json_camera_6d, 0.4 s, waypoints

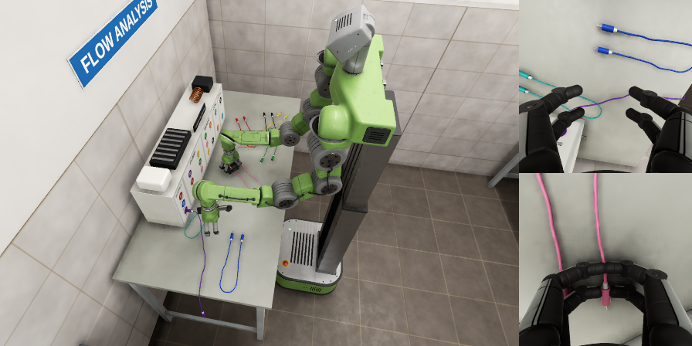R -157 -18 1670, 0 63 78, -79 48 -38, 0, tips 18 -4 129, 18 4 129, -18 11 128, -18 -11 128. L -202 225 1291, 0 63 78, 6 78 -63, 63, tips 18 40 141, 18 -40 141, -18 -39 140, -18 39 141. Base. Camera 1284, 0 -63 -78
{"right": {"position": [-0.157, -0.018, 1.670], "rotation": [0.615, 0.612, -0.497, -0.789, 0.480, -0.384], "gripper": 0.000, "thumb": [0.018, -0.004, 0.129], "index": [0.018, 0.004, 0.129], "middle": [-0.018, 0.011, 0.128], "ring": [-0.018, -0.011, 0.128]}, "left": {"position": [-0.202, 0.225, 1.291], "rotation": [0.998, -0.045, 0.039, 0.059, 0.777, -0.626], "gripper": 0.063, "thumb": [0.018, 0.040, 0.141], "index": [0.018, -0.040, 0.141], "middle": [-0.018, -0.039, 0.140], "ring": [-0.018, 0.039, 0.141]}, "base": [0.000, 0.000, 0.000]}

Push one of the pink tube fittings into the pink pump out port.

{"right": {"position": [-0.157, -0.037, 1.644], "rotation": [0.641, 0.599, -0.480, -0.767, 0.498, -0.404], "gripper": 0.000, "thumb": [0.018, 0.018, 0.108], "index": [0.018, -0.030, 0.093], "middle": [-0.018, -0.024, 0.096], "ring": [-0.018, 0.024, 0.097]}, "left": {"position": [-0.197, 0.226, 1.290], "rotation": [0.998, -0.052, 0.044, 0.068, 0.777, -0.626], "gripper": 0.037, "thumb": [0.018, 0.028, 0.131], "index": [0.018, -0.024, 0.131], "middle": [-0.018, -0.025, 0.130], "ring": [-0.018, 0.025, 0.131]}, "base": [0.000, 0.000, 0.000]}
